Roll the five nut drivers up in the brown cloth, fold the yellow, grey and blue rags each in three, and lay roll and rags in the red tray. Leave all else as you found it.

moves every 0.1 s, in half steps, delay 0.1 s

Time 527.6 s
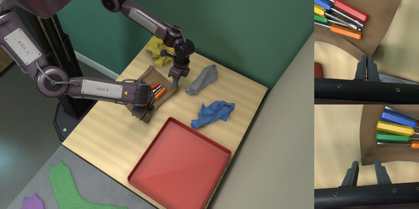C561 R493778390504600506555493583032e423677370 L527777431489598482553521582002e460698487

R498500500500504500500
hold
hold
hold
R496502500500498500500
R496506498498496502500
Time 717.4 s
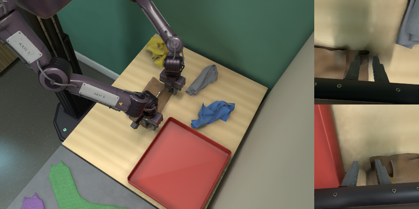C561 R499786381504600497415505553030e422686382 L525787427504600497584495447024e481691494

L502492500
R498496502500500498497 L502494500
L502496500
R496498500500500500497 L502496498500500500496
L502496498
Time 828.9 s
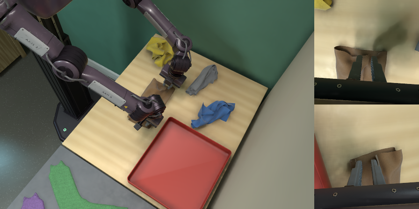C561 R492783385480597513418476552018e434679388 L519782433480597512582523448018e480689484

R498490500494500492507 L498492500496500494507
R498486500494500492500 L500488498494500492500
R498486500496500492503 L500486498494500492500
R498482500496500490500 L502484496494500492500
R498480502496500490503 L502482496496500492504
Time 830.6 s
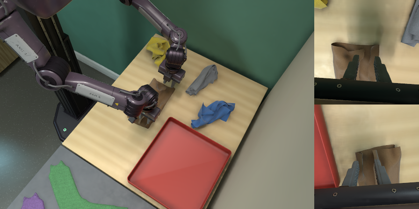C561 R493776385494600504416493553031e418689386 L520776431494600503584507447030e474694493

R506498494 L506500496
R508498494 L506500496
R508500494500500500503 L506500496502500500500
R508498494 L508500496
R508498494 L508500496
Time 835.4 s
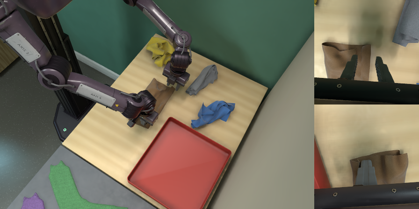C561 R491786386495600504416493553000e419689386 L525777428493600504584508447036e479691489

R498472500
R500476500
R500480500500500500510
R500484498
R502488498500500500517
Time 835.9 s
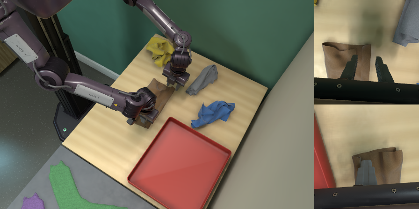C561 R491780385495600504416493554000e417690385 L525777428493600504584508447036e479691489

R506490496
R508490496500500500508
R508490494
R508490494500500500506
R508492494
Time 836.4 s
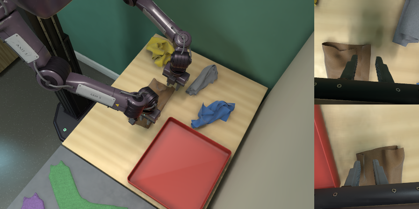C561 R494778384495600504416493554025e419689385 L525777428494600504584508447036e479691489

R510494494500500500503
R508496494
R504498496
R500498498
hold
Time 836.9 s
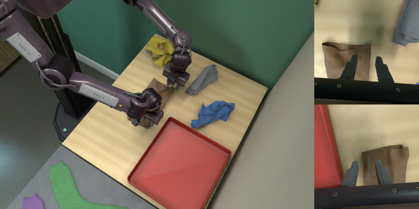C561 R496777382494600504416493554034e422687385 L525777428494600504584508447036e479691489

hold
R498500500498500498500 L498500502498500498500
R500502500498500498503 L498502502498500496500
R500504500498500496500 L500504502498500494500
R500504500496500494504 L500506504496500494500
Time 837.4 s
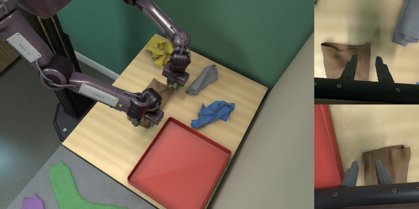C561 R497777382495600503416494554034e422687384 L525777428495600503584505447036e479692490

R500506498494500492500 L500508504494500494500
R500508498494500492500 L498508502494500492503
R500508498496500494500 L498510502496500492500
R500508498496500492500 L498510502496500492500
R498510500496500494500 L500508500496500494500
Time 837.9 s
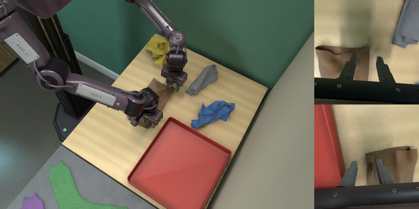C561 R498780382502600499416502554038e419688384 L525780429502600499585498447039e478693495

R498510500498500496503 L498510500496500496500
R498510502 L498512502
R496512500 L498514502
R498514502 L498514500
R498514502498500500500 L498514500
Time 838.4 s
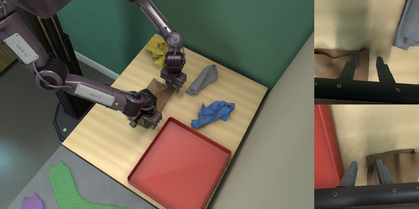C561 R498783381504600498416505554041e417689383 L525784429504600497584495447039e478693497

R498512502 L498510500
R498508500 L498508500
R498506500 L498506500
L498504500
R498500500
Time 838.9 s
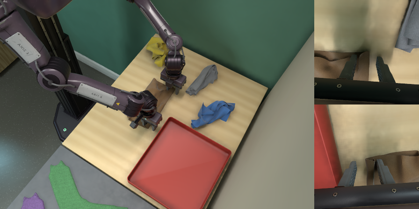C561 R498787381504600497416505554041e419688384 L526787429505600497584494447039e478693495

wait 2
R496498502500500500496 L498498502500500500497
R498498500
R498498500500500500493 L498498502500500500494
R500496500 L500498500
R500498498500500500490 L502498498500500498493
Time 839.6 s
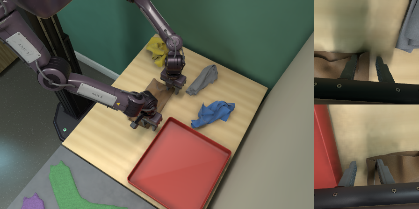C561 R498787381504600497416505554037e420688384 L526787429504600497584495447033e478693495

R502498498
R502498498 L502496498500500500497
R502496500
R502494498500500498495 L502496498500500500497
R500494498 L502494500
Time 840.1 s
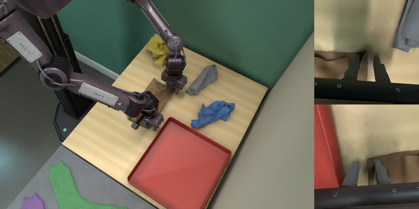C561 R499787381504600497416505554026e421687385 L527787428505600497584494447024e479692494

R498494498500500500497 L502492498500500500497
R500492500 L500494498
R502492498500500500497 L500494498500500500497
R502494498 L502496500
R500494498500500500497 L502496498
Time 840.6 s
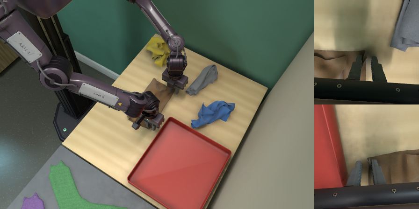C561 R500786380504600497416506554020e421687384 L528786428505600497584495447019e480692494

R500496498 L502496498
R500496498
hold
L498498500
L498498500500500500497
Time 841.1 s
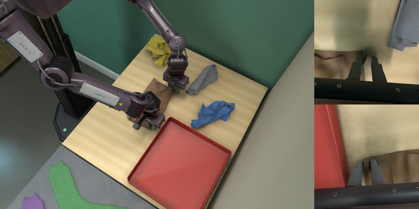C561 R501785380504600497416505554017e422686384 L528786427505600497584495447019e480691493

R498498500
hold
L500498500
hold
hold
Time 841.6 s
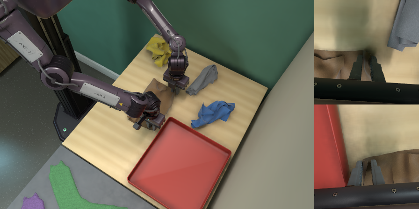C561 R501785379504600497416505554017e423686384 L529786427504600497584495447016e480691492

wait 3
R498500500 L498500502
R498502500 L498502502
L498502500
R496500502 L498502500
R496502500
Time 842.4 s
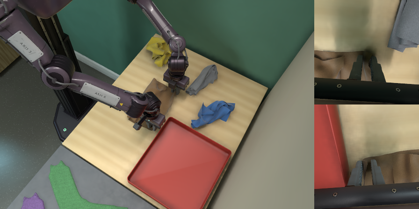C561 R501786379504600497416505554017e423686384 L529787427504600497584495447016e481691492

R496500500502500500500
L498498500
hold
R498498502
L498498502
R498498500500500500494 L498498502500500500495
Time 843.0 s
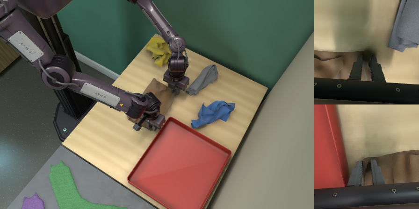C561 R501786379504600498416505554017e424686385 L529787427504600497584495447016e481691492

hold
R498496502498500500491 L498498500500500500492
hold
R496498500500500498495 L500498500500500500495
hold
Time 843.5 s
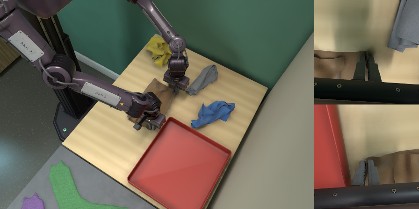C561 R501786379504600497416505554006e424686385 L529787427504600497584495447005e481691492

hold
hold
hold
L498498502
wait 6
R496494502 L498494502
R494488502 L496488502
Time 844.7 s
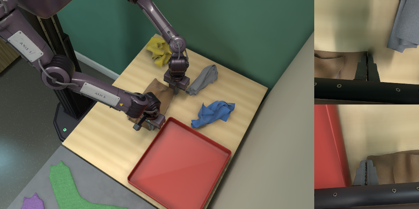C561 R501786379505600497416506554002e423686384 L529787427504600497584495447002e481691491

R492482502 L494482504
R490478504500500500500 L492476506500502498500
R490474506 L490474508
R488472508 L488476508
R484474508 L488476508
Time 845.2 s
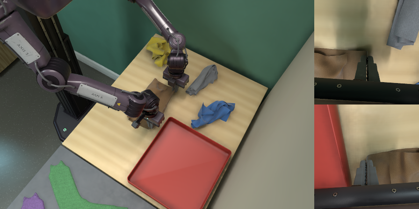C561 R500781380505600497416506553002e419688383 L528782428505600497584494446002e479692495

R482476508498500500500 L486476510
R480478510 L486476510500500498500
R480480512 L484480512
R480482512500500498500 L482482514498500498500
R478484512 L480484514498500498500
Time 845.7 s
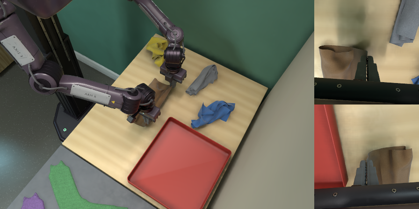C561 R495775383505600496416506554002e412691382 L525776430506600497584493446002e476695500

R478488512498500498500 L480488512
R480490514 L482490512500500498500
R484492510 L484492510
R488496506500500498500 L488496506
R494498504 L494498504
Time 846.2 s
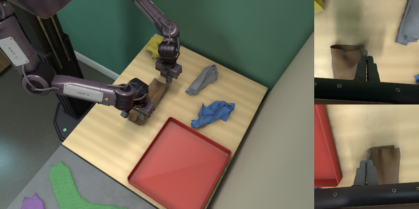C561 R490772386507600495416508553002e405694383 L520773433508600496584491446002e471696506

L498498502
hold
hold
hold
R494496502 L494496504
R490496504 L492496506498500498500
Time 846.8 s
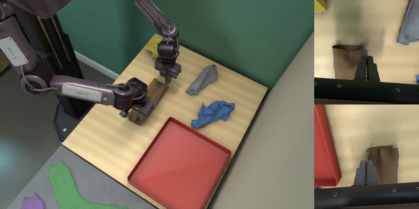C561 R490772386507600495416509553002e404694383 L520773434507600496584492446002e471697506

R486494506498500500500 L488496508498498498500
R482494508 L484494512
R480496510498500498500 L482494512498500498500
R480496510 L480496514
R480498510 L480498514
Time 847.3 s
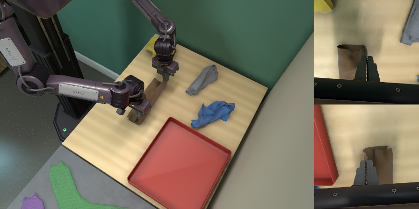C561 R486771388508600494416510553002e400695383 L516772436509599494584490447002e468697510

R480500510500500498500 L482502514500498498500
R480504510 L482504512
R480506510 L480504512498500498500
R480506510498500500500 L482506512
R482506510498500498500 L486508512
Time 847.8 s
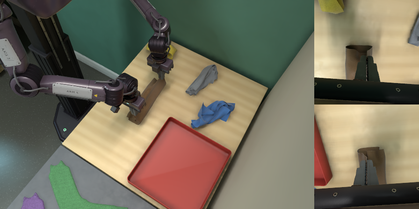C561 R482772391509599494416511553002e395696383 L511773439510599494584488447002e466698516

R486508508 L488508510
R490506504 L492504506
L496500504
hold
hold
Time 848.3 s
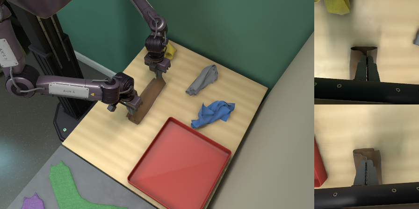C561 R479774392510599494416512553002e392696382 L509775441510599493584488447002e465697518

R494500502498500500500 L496500504500500498500
R492502504496500498500 L494502504
R490504504496500496500 L490506506
R490506504496500496500 L488508508
R488510506496500496500 L488510510500500498500
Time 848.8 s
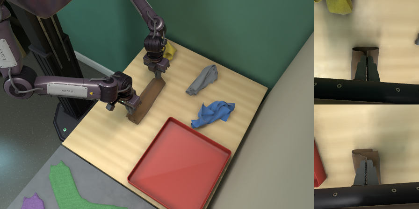C561 R478775393512599492416514553002e390696380 L507776442511599493584487447002e465697520

R488512506496500496500 L488510510
R488512506498500494500 L488510508500500498500
R490512506498500494500 L490512508
R490514504496500496500 L492512506
R492514502 L492512506
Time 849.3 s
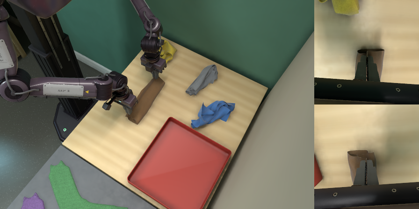C561 R475778395516598489417519552002e387695377 L505779443512599493584486447002e465696523

R494510502498500498500 L494508504
R496506502 L496506504
R498502500
L498500502
R498500500
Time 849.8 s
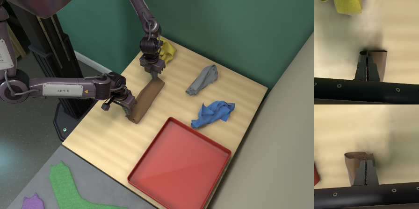C561 R474781395517598488417521552002e387694376 L504781444512599493584486447002e465696524

hold
R498498500500500500510 L500498502500500500510
R498498502500500500505 L498498502500500500505
R496500502498500500508 L496500502500500500508
R494502504 L494500504
R494500506500500498505 L492500504500500498514
R492500506 L490500504
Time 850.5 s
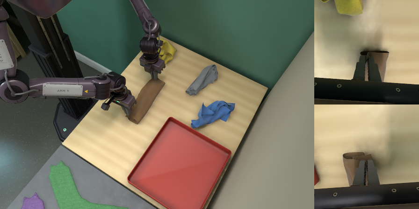C561 R474781396517598488417521552009e387694376 L503781444512599493584486447012e465696524

R492502506502500500506 L490500504500502500505
R492502506 L492500504
R494502504500500500503 L494500504500500500503
R494500502 L494500502
R496500502 L494500502
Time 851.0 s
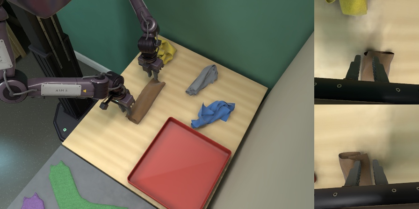C561 R472782397518598489417521552024e385694375 L502782445512599493583486447024e465695526

R496500502
hold
R498498502
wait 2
R496488502502502500500 L498488500
R496476502502502502500 L496474502500500502500
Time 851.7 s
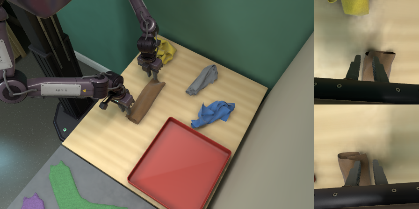C561 R472782397518598489417521552024e385694375 L501782446512599493583486447024e465695526

R494462500504500506500 L496462506500498504500
R492452498504500506503 L496454510502496504503
R490444494504500506500 L498448514504494506500
R490440492504500508505 L500446514504494506505
R488444488504500508500 L502450516504492506500
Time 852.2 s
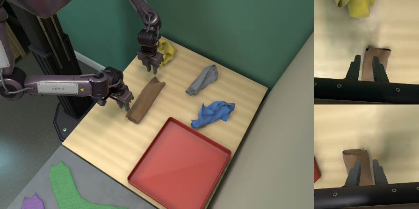C561 R470771397514599492417516553024e382696380 L501771447509599494585489449024e458697525

R488450488504500508504 L504456518504492506500
R492460488504500506500 L502468514502494504500e446512446
R492472492502500504500 L502480510502496502500e458506458
R492486496 L500490508502498502500e480502474
hold
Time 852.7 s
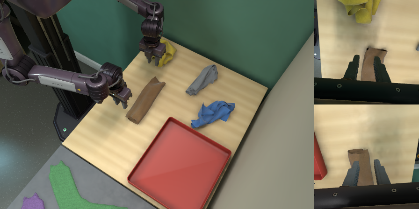C561 R468759393508600496416509554030e384701398 L502761451505600496589494454029e444701512

hold
hold
L498498500
hold
hold
Le488500502
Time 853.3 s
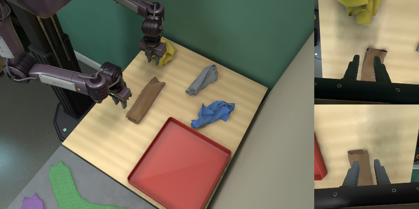C561 R468758393508600495416509554030e385701399 L502761451504600497589495454029e443701511

Le480500504
Le480500504
hold
Le488498506
L500496506500494498500
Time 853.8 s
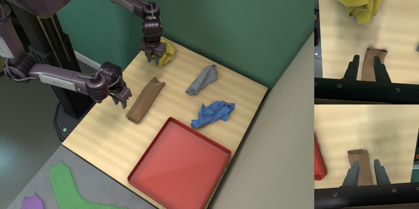C561 R468758393508600495416509554030e385701399 L502761451504600497589495454029e439701512

L496492512502486498500
L496486520504478498500
L496484524504472498500
L496482528504466498500
L496482532504464498500
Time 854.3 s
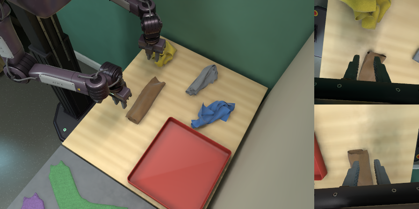C561 R468758393508600495416509554030e385701399 L502758455506600500595495468029e435700514

L496482532504464496500
L498484532506464496500
L498486532506462498500
L496490532504462498503
L496494532504464496500
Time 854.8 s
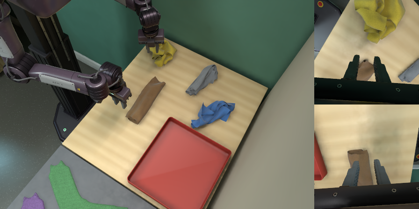C561 R468758393508600495416509554030e385701399 L501754464507600506600493503029e431699518

L498496534504464496505
L498498534502464494500
L498498534502464492507
L496500534502464492500
L498498534500464490503
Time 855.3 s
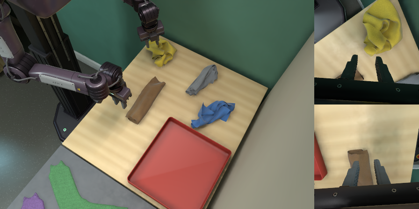C561 R468758393508600495416509554030e385701399 L501753473508599512592488536036e429697525

L498500534500464490500
L498500534502464492503
L498498534502464492500
L498498534500464492500
L500498532500466492500
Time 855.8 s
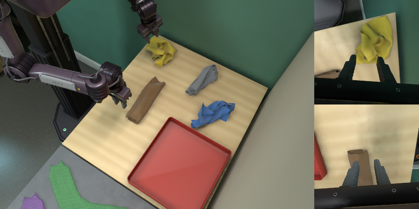C561 R468758393508600495416509554030e385701399 L500753482512598517573480565042e429693534

L500498530502470492503
L500500524502476494500
L498500516500484496500
L498500508500492498500
L498498502
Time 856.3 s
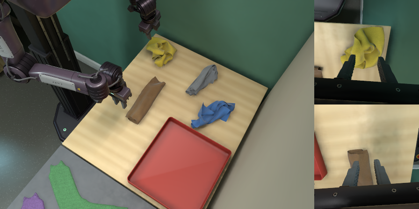C561 R468758393508600495416509554030e385701399 L501753489513597520553476581045e428691539

hold
L498498500
L500500500
L506506496502504502500
L514516488504510504495
L526526480506516506500
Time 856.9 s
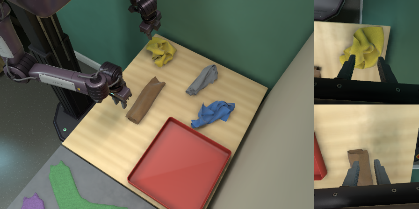C561 R468758393508600495416509554030e385701399 L502754489512597521554476581045e429691539

L536532476508520506491
L538534474508522508500
L534532478508526510500
L524522484506526512500
L514514488504524516500
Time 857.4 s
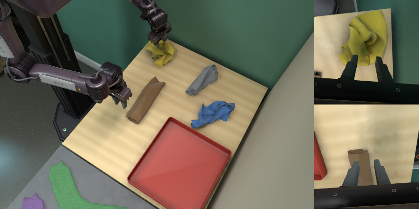C561 R468758393508600495416509554030e385701399 L512763483509596526571475565036e441696531

L508510492502524518500
L508508494500522516500
L504504496500514510500
L500500498e502500498
Le502498508
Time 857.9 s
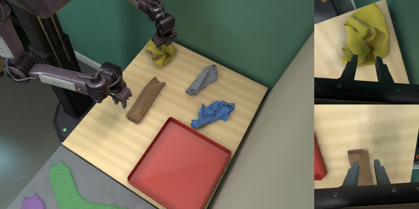C561 R468758393508600495416509554030e385701399 L514766481501596526585485551036e444699522

hold
L500500500500506504500
L504504496500516512500
L506506494500522518500
L506506494500524520500
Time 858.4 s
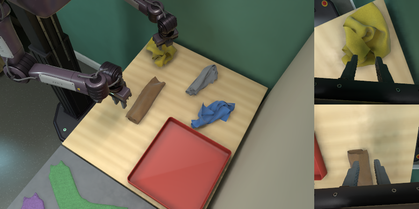C561 R468758393508600495416509554030e385701399 L515766480497596526589490544036e445700520

L506506496500522520497
L504506496500522520500
L504504498500524518500e522502476
L504502498500524518500
L504502498500524520500
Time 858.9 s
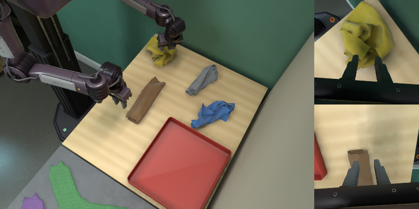C561 R468758393508600495416509554030e385701399 L517768479485595528597508523033e449701511

L504504498500524520500
L502504498500524518500
L500502498498524518500
L500500498500524520500
L500500500500522520500
